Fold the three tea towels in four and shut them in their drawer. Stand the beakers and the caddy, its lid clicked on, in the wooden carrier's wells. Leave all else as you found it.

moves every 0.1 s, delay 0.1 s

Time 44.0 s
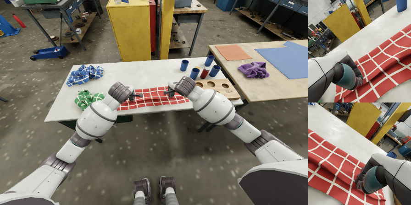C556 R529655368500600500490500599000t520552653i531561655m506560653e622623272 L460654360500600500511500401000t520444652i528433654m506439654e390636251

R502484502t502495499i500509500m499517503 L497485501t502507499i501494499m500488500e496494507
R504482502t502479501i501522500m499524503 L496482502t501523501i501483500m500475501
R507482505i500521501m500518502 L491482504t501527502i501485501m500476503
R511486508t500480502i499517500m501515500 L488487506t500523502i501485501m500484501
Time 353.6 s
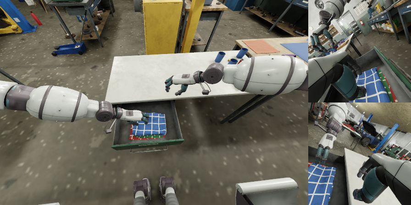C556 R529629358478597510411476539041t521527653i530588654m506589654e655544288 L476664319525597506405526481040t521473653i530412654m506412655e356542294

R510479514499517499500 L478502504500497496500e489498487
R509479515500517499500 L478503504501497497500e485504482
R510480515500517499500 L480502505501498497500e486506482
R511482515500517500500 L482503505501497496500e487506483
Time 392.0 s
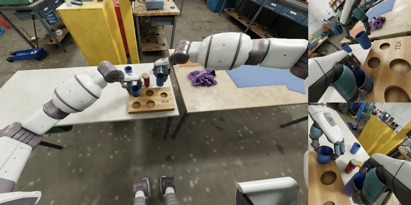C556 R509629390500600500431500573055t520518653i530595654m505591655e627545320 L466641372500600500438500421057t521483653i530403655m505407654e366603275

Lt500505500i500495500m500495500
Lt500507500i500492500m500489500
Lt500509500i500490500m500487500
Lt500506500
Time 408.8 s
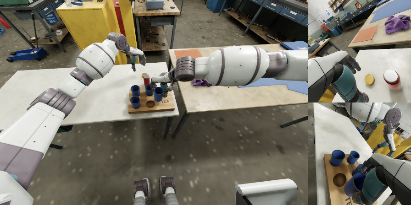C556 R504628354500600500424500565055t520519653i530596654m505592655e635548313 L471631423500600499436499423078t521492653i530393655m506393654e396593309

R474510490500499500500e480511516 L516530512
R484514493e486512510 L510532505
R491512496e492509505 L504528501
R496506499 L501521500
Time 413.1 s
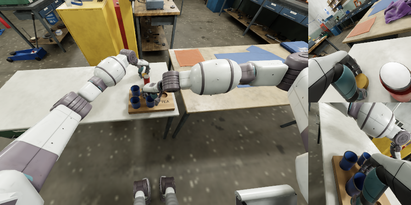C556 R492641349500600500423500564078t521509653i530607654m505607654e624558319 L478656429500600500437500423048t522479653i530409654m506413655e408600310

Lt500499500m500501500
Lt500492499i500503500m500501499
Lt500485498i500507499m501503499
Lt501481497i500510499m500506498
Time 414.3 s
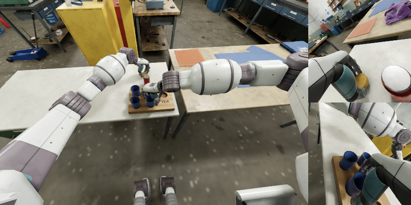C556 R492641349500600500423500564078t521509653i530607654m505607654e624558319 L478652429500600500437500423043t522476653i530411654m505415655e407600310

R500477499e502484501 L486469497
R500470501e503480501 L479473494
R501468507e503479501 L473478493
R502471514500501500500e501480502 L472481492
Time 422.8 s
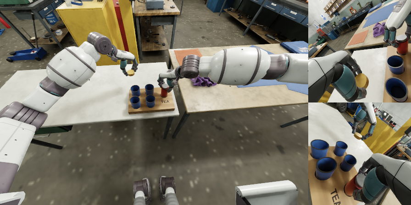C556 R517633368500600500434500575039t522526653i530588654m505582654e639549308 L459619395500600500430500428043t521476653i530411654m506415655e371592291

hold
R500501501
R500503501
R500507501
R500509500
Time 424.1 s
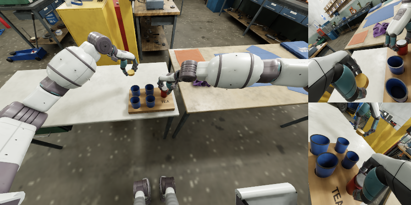C556 R517639369500600500434500575039t522526653i530589654m506582654e638553308 L459619395500600500430500429043t521476653i530411654m506415655e372592291

hold
Rt500507499i500495499m500498499
Rt500501500i500500501m500499500
Rt500499500i500501500m500501500
hold
R500501500t500499500i500501499m500502500
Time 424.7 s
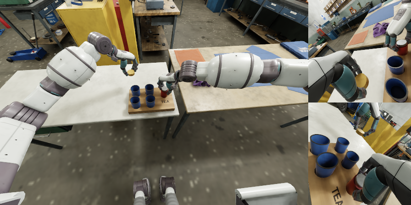C556 R517640369500600500434500575041t522524653i530590655m506582654e638553308 L459619395500600500430500428043t521476653i530411654m506415655e372592291

Ri500501500m500502500
Rt500495500i500505500m500506500
Rt500492500i500509500m500512500
Rt500490500i500511500m500516500
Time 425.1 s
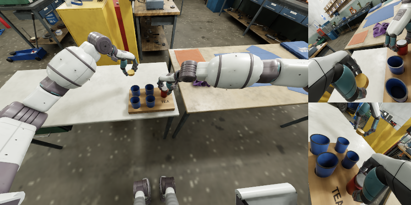C556 R517640369500600500434500575045t522523653i530592654m506585654e638553308 L459619395500600500430500429043t521476653i530411654m506415655e372592291

Rt500490500i500511500m500515500
Rt500494500i500506500
Rt500498500
hold
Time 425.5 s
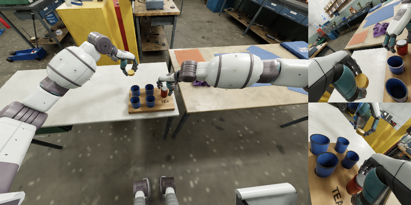C556 R517640369500600500434500575072t522511653i530604654m506603654e638553308 L459619395500600500430500429043t521476653i530411654m506415655e372592291

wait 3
R500492500
R500484500e502489500
R500473500e503483499
R501467500500499500500
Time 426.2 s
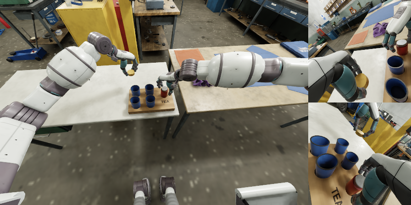C556 R517637369500600500434500575072t522512653i530604654m506604654e638551308 L459619395500600500430500429043t521476653i530411654m506415655e372592291

R507465502501497501500
R515470503502494503500 L501501499
R525479507504492504500 L506500497
R531488508505491505500 L513499495
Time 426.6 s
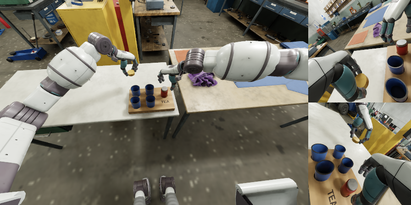C556 R520624370499600502431498572072t522512653i530604654m506604654e643545305 L459620395500600500430500428043t521476653i530411654m506415655e372592291

R534497509505489507500e523494471 L521500492
R532502509505488509500 L526500491
R529505510505488509500 L528501489
R527505510505489508500 L527499490
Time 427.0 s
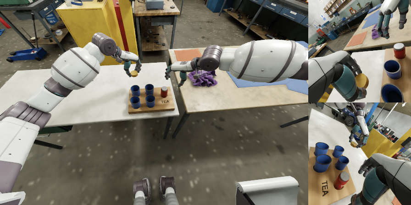C556 R532621373489599508421486560072t522512653i530604654m506604654e652542293 L466619392500600500430500429043t521476653i530411654m506415655e374593293

R526507509505490507500 L525500490
R525508508505490507500 L524500490
R525509508505490508500 L525501490
R525511508504489509500 L527501489
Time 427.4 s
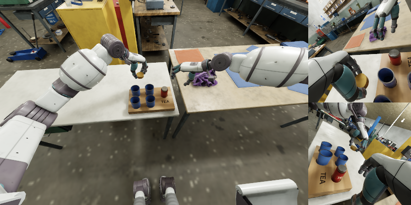C556 R542623377477596513416473547072t522512653i530604654m506604654e656545285 L476619388500600500430500428043t521476653i530411654m506415655e378596295

R525514508504489509500 L527501489e511503506
R523515508504490509500 L527500489e511502506
R520515507503491508500 L528500488
R514513505502493507500 L529502487
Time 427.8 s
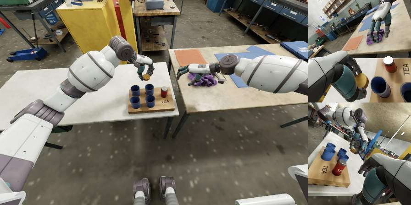C556 R551628381463592514414460533072t522512653i530604654m506604654e658556280 L487619384500600500430500428043t521476653i530411654m506415655e383597298

R509509504502495505500 L529501487
R505504502 L529500487
L528501486
L528501486
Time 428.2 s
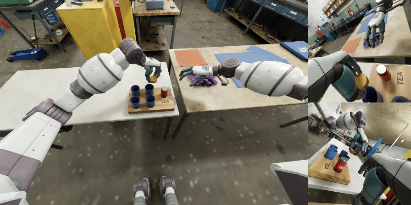C556 R555632382455588514415453525072t522512653i530604654m506604654e657562280 L499620378500600500430500429043t521476653i530411654m506415655e389600300

L528501487
L528504487
L527508487
L521511489
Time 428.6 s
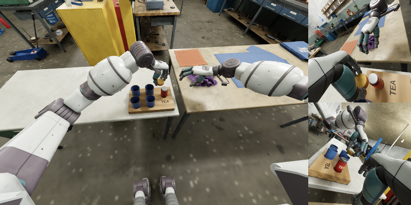C556 R556632382455588514415453525072t522512653i530604654m506604654e657561280 L511621373500600500430500429043t521476653i530411654m506415655e397603303

L515513492500500499500
L507514496
L502513498
hold
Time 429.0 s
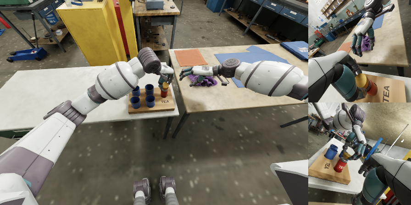C556 R555632382455588513415453525072t522512653i530604654m506604654e657561280 L517626369500600500430500429043t521476653i530411654m506415655e401607302

hold
hold
hold
L500501500t501479496i500514497m501508498
Lt501472494i500518496m501510497
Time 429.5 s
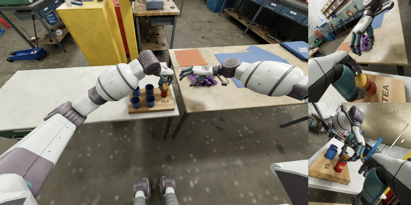C556 R556632382455588514415453525072t522512653i530604654m506604654e657561280 L517628369500600500430500429043t521476653i530411654m506415655e401607302

L500502500i499519495
L500502500t502470493i499520495m500512496
L500503500
L500503500
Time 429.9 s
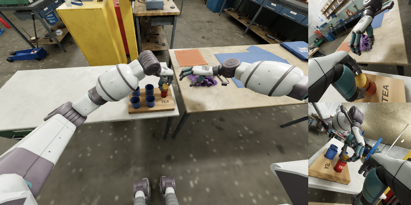C556 R556632382455588514415453525072t522512653i530604654m506604654e657561280 L517628369500600500430500429042t520475653i530411654m506415655e401608301

L500503500
L500503500
L500503500
L500503500
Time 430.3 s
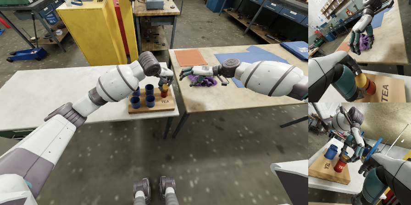C556 R556632382455588514415453525072t522512653i530604654m506604654e657561280 L517630369500600500430500429042t520476653i530412654m505416655e401608301

hold
hold
hold
L500501500
L500502500
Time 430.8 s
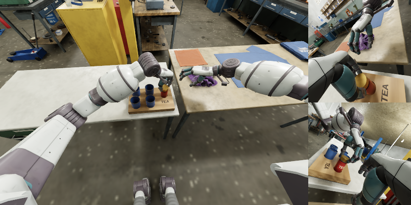C556 R556632382455588514415453525072t522512653i530604654m506604654e657561280 L517630369500600500430500429042t520476653i530412654m505416655e401608301

L500503500e498498501
L500502500
L499502500
L500503499
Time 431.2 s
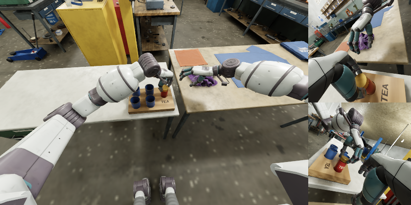C556 R556632382455588513415453525072t522512653i530604654m506604654e657561280 L517631369500600500430500428042t520476653i530412654m505416655e400608301

hold
L500503500
L500504500
L500504500
hold
Lt504470493m501511497
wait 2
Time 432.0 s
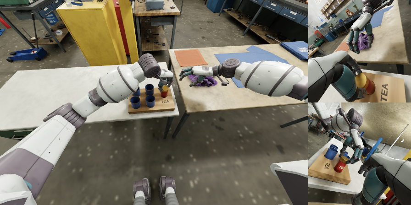C556 R556632382455588514415453525072t522512653i530604654m506604654e657561280 L517632369500600500430500429042t521476653i530412654m505416655e400608301

L500505500
L500506500
L500507500
L500508500
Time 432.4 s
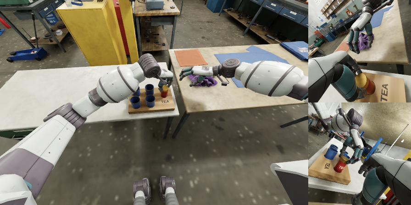C556 R556632382455588514415453525072t522512653i530604654m506604654e657561280 L517632369500600500430500429042t521476653i530412654m506416655e400608301

L500509500
hold
L499509500
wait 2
L500510500t503469492i499518495m501511496
L500511500
L500512500
L499513500
hold
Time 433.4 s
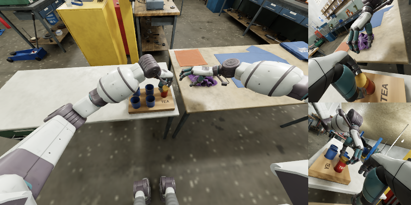C556 R556632382455588514415453525072t522512653i530604654m506604654e657562280 L518633370501600500430501429041t521476653i530412654m506416654e400609301

hold
R500501502 L500509500
L500506500
L500504500
L500501500
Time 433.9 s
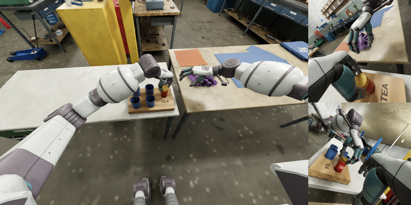C556 R555632382455588514415453525072t522512653i530604654m506604654e657562280 L517632369500600500430500429041t521476653i530412654m506416654e400609301

L500499499
L500497499
L499496500
L499495501
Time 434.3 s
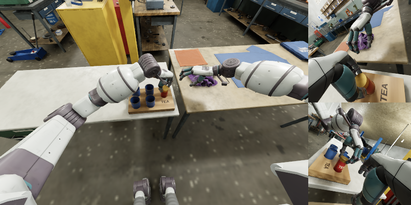C556 R555632382455588514415453525072t522512653i530604654m506604654e657561280 L517631369500600500430500429041t521476653i530412654m506416654e400608300

L500497500
hold
hold
hold
L500501500
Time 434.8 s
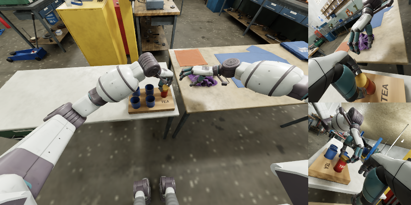C556 R555632382455588514415453525072t522512653i530604654m506604654e657561280 L517631369500600500430500429041t521476653i530412654m506416654e400608301

L500503500
L500504500
L500504500
hold
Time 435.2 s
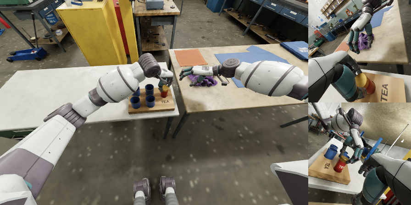C556 R555632382455588514415453525072t522512653i530604654m506604654e657561280 L517632369500600500430500429041t521476653i530412654m506416654e400608301

L500502500
hold
L500500499
hold
L500500500
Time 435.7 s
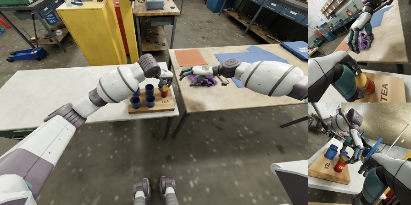C556 R555632382455588514415453525072t522512653i530604654m506604654e657561280 L517632369500600500430500429041t521476653i530412654m506416654e400609300

Lt501477495i500514497m500508497
L500501500t500492499i500505499m500503499
Lt500501500i500499500m500499500
hold
Li500499500m500499500
Lt500500499i500499500m500499500
Lt500502500i500497500m500497500
L500500500t500506500i500492500m501491500
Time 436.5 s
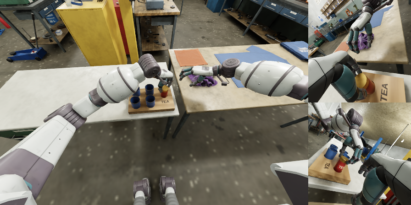C556 R555632382455588514415453525072t522512653i530604654m506604654e657561280 L517632369500600500430500429047t521478653i530409654m505414655e400609300

Lt500509500i500489500m501485499
Lt500509500i500488501m500485500
Lt500508500i500490500m500488500
Lt500504500i500495500
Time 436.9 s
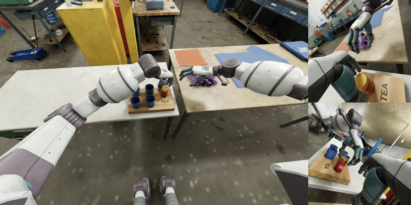C556 R555632382455588514415453525072t522512653i530604654m506604654e657561280 L517632369500600500430500429069t521487653i530397655m506398654e400609300

hold
Li500501500
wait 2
R500495499500501499500 L500491500
R501488497499502499500 L500480500
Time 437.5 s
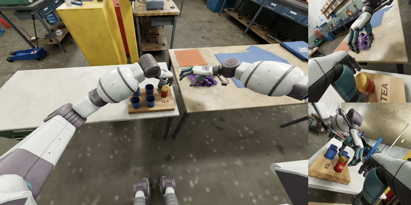C556 R555632382455588514415453525072t522512653i530604654m506604654e657561280 L517632369500600500430500429076t521490653i530394654m506394654e400609300

R502479494499504498500 L498465500
R502475492499505497500 L494460499501499500500
R502473489499506496500 L481462498502499499500
R502474488499506496500 L467473495502498498500e470488491
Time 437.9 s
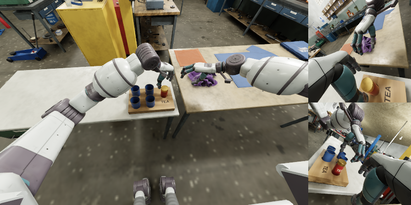C556 R556624380459590515415457531072t522512653i530604654m506604654e659557276 L516618369501600501430501428076t521490653i530394654m506394654e400604304

R503475486499506497500 L456481495502498497500
R503475485498506497500 L453485495502498497500
R505478482498506497500 L453489495502498498500
R505479482499505497500 L454490494502498499500
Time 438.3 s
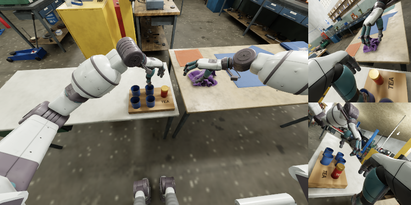C556 R558614374465592516416462539072t522512653i530604654m506604654e664549269 L499611367504600505433506426076t521490653i530394654m506394654e386601298

R505483481499504498500 L453492493502498499500
R504485483499504498500 L453493492501498498500
R503490487499503499500 L452495492501498498500
R502493491499502499500 L452495492502498498500
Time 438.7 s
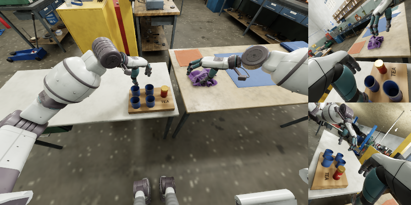C556 R560607367470594517418465545072t522512653i530604654m506604654e667544261 L480607364507599508435510425076t521490653i530394654m506394654e370598286

R502497496 L452497491e462484462
R500499498 L453498491502499499500e463482461
L453499491502499499500
L454501489
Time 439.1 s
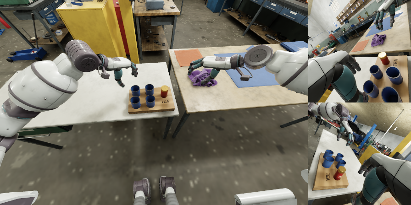C556 R561606365470594517418466546072t522512653i530604654m506604654e668543258 L460606361509599511437514424076t521490653i530394654m506394654e355592270

L453500488501500499500
L454501488
L458500488500500499500
L464500489500500499500
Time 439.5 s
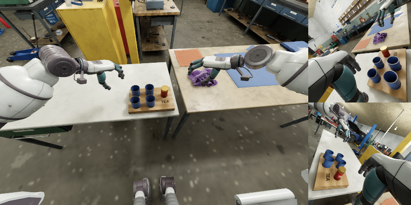C556 R561605365470594517418466546072t522512653i530604654m506604654e668543258 L442606356510599513437516424076t521490653i530394654m506394654e343583253

L473500492
L481501494500500500500
L490500498
L496501499500500500500
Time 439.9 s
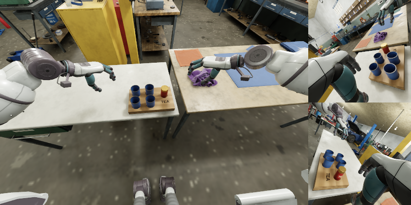C556 R561606365470594517418466546072t522512653i530604654m506604654e668543258 L431605353511598513437517424076t521490653i530394654m506394654e336575241

hold
hold
hold
hold
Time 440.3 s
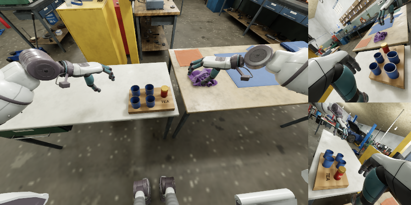C556 R561606365470594517418466546072t522512653i530604654m506604654e668543258 L431606353511598513437517424076t521490653i530394654m506394654e336574240

hold
hold
hold
hold
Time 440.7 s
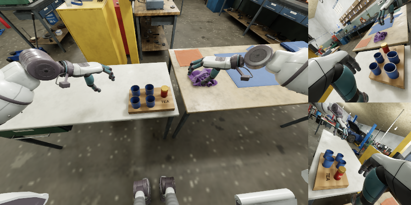C556 R561606365470594517418466546072t522512653i530604654m506604654e668543258 L431606353511598513437517424076t521490653i530394654m506394654e336574240

done
